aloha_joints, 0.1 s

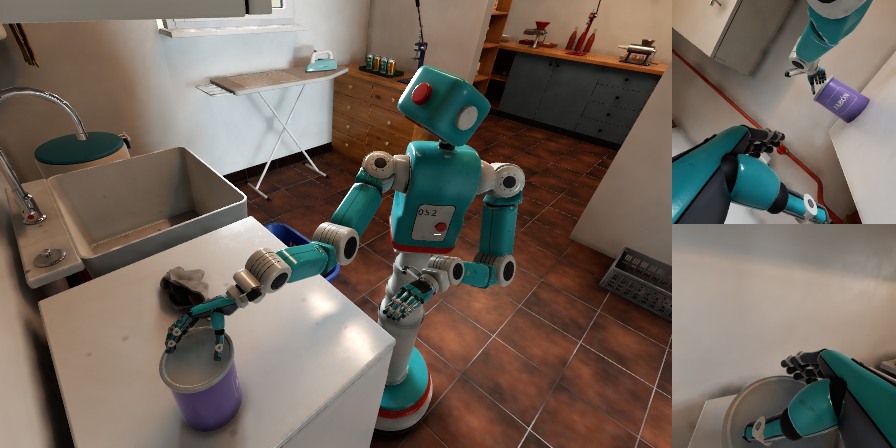R joints 64 22 25 55 -22 -43 67, 514 -441 163, 83 -9 -55, 5 -97 23, 58, tips 10 -3 82, 14 64 83, 3 65 83, -8 65 80, -19 65 69. L joints 30 8 -52 111 -4 -36 28, 357 -119 87, 55 -53 -65, -47 45 -76, 63, tips 10 8 81, 14 -69 82, 3 -70 83, -8 -70 80, -19 -69 68. Torso joints 333. Camera 796 -236 620, -81 -1 -59, -5 100 5
[0.519, 0.138, -0.907, 1.941, -0.075, -0.622, 0.481, 1.00, 0.010, 0.008, 0.081, 0.014, -0.069, 0.082, 0.003, -0.070, 0.083, -0.008, -0.070, 0.080, -0.019, -0.069, 0.068, 1.115, 0.384, 0.432, 0.962, -0.377, -0.750, 1.165, 0.91, 0.010, -0.003, 0.082, 0.014, 0.064, 0.083, 0.003, 0.065, 0.083, -0.008, 0.065, 0.080, -0.019, 0.065, 0.069, 0.333]

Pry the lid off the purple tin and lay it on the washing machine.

[0.519, 0.138, -0.907, 1.941, -0.075, -0.622, 0.481, 1.00, 0.010, 0.008, 0.081, 0.014, -0.069, 0.082, 0.003, -0.070, 0.083, -0.008, -0.070, 0.080, -0.019, -0.069, 0.068, 1.106, 0.382, 0.435, 0.957, -0.379, -0.738, 1.170, 0.91, 0.010, -0.003, 0.082, 0.014, 0.064, 0.083, 0.003, 0.065, 0.083, -0.008, 0.065, 0.080, -0.019, 0.065, 0.070, 0.333]
